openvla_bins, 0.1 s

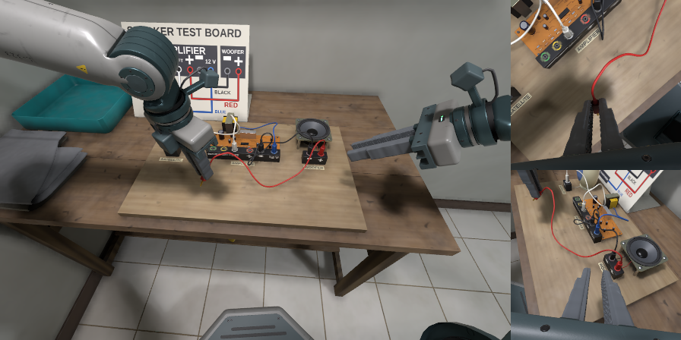R 221 -41 471, -59 15 80, 56 -63 53, 19. L -118 3 499, 10 54 83, 79 47 -40, 11. Camera 1289, 0 -65 -76

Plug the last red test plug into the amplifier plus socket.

128 128 128 128 128 128 38 134 125 130 139 129 118 0
